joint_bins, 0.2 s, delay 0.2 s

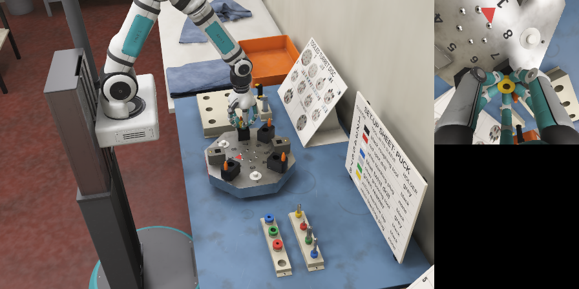R joints -7 24 125 -1 30 -85, 477 47 149, 0 -1 -100, -4 100 -1, 26, tips 0 -22 146, 20 -7 146, 12 16 146, -12 17 146, -20 -7 146. Torso joints 818. Base. Camera 245 -1310 1192, 7 77 -64, 99 -15 -6

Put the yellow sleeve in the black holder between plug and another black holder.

128 131 127 128 126 128 18 128 128 128 128 128 128 128 128 128 128 128 128 128 128 128 128 128 128 128
